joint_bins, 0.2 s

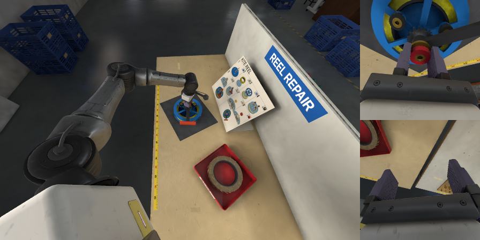R joints 104 72 -94 125 99 -95 53, 400 -340 361, 0 0 -100, 0 -100 0, 94. L joints 68 57 -86 86 79 -75 142, 538 403 117, 0 0 -100, -93 -37 0, 32. Torso joints 407. Head 52 60. Camera 200 53 739, 30 39 -87, 79 -61 0

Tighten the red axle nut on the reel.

128 128 128 128 128 128 128 255 134 128 119 128 131 132 46 0 128 128 128
